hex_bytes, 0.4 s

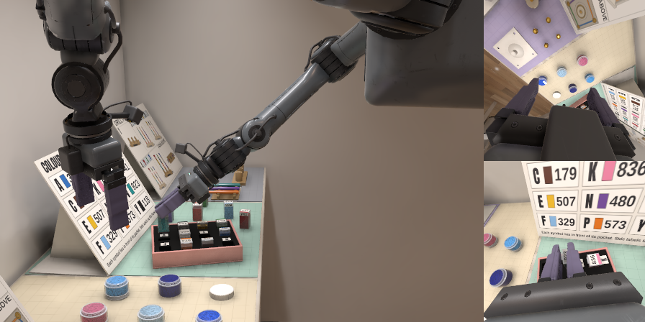R -199 417 1210, -78 60 -14, -18 0 98, 14. L -226 269 792, 1 98 20, -69 -14 72, 94. Base. Camera 533, 0 24 97, 100 1 0

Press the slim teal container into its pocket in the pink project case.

7AF804848800800800F35800800800800800800000800800800
